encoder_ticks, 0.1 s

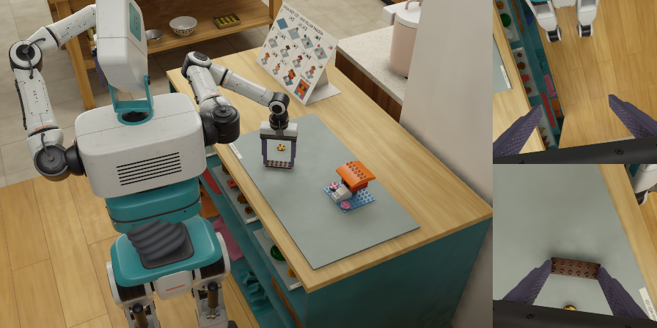R joints 94 -4 114 126 101 68 84, 221 -481 834, 0 0 -100, 47 88 0, 88. L joints 128 6 -100 71 -53 97 -116, 440 -6 1171, 0 0 -100, 0 100 0, 128. Torso joints 370. Base. Camera -1179 69 2165, 71 -22 -67, -32 -95 -3
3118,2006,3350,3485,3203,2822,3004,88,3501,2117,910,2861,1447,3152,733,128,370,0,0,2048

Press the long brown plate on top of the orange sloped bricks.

3139,2055,3305,3492,3159,2849,3013,79,3501,2116,911,2861,1447,3152,733,128,370,0,0,2048
